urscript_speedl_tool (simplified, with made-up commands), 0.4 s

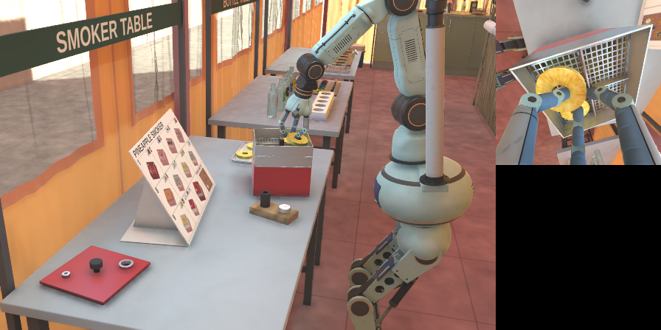R 168 569 1753, -18 97 17, -70 -24 67, 26, tips 0 -22 146, 18 10 146, -18 10 147. Base. Camera 785, 1 37 93, 100 -2 0

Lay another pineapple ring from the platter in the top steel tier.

speedl(in_tool([0.003, -0.017, 0.067, 0.03, -0.02, 0.00]), a=5)
rq_move(235)
set_thumb([0.000, 0.000, 0.000])
set_index([0.000, 0.000, 0.000])
set_middle([0.000, 0.000, 0.000])
set_base([0.000, 0.000, 0.000])
